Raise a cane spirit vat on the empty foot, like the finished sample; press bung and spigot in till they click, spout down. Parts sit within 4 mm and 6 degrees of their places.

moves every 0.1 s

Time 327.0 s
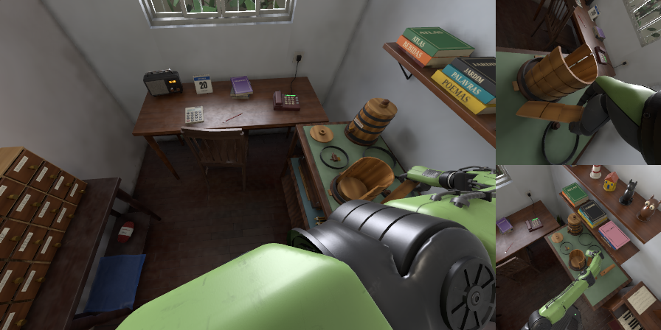C557 R667658327534593510442513580020t515523624i515571625m506545563r490543556e618569271

R501484526502487490500
R499485528503487489500
R496485530504487489500
R493485533504487489500
R491485537504488489500
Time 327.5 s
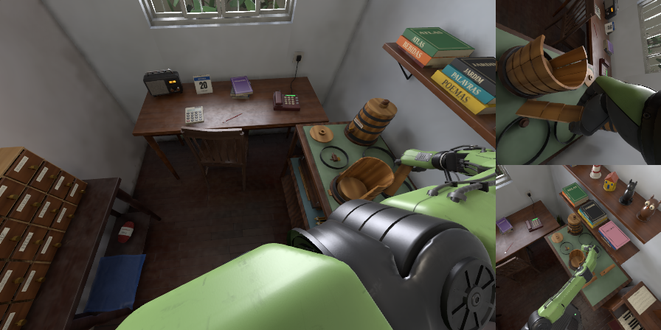C557 R666650345548584526427522565020t515523624i515571625m506545563r490543556e617564279

R488485541505491490500
R486486542506494491500
R486487540507497492500
R486488536508501493500
R488490529507505495500
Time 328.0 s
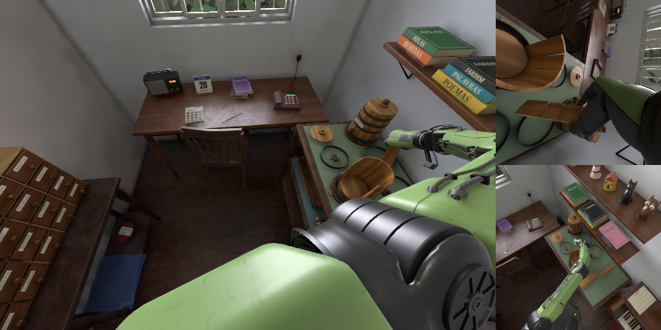C557 R660642366559571538428526564020t515523624i515571625m506545563r490543556e615559286

R490492522506506496500
R493494515505505498500
R495496509504504499500
R497498504502503500500
R498499502501502500500
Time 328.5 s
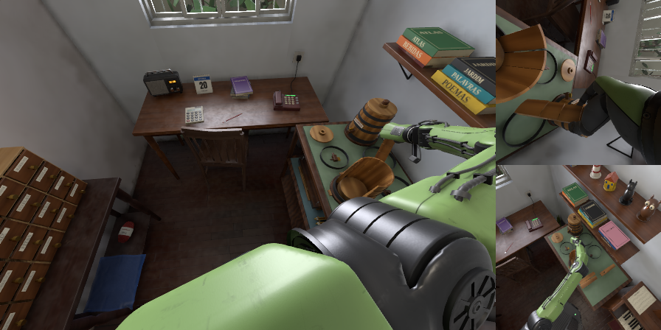C557 R657640373564567537434523571020t515523624i515571625m506545563r490543556e614558287

R499500501
hold
hold
hold
hold
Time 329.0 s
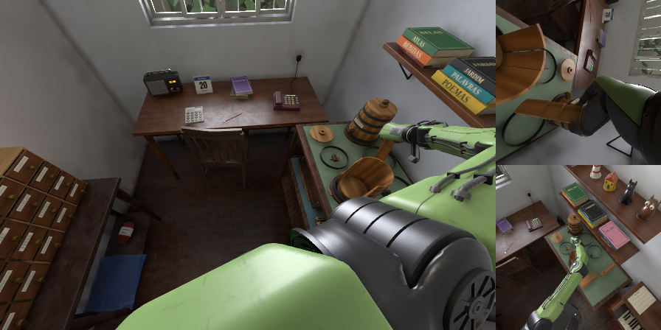C557 R657640373564567537434523572020t515523624i515571625m506545563r490543556e614558287

hold
hold
B500500505
B500500519
R499499501 B500500537
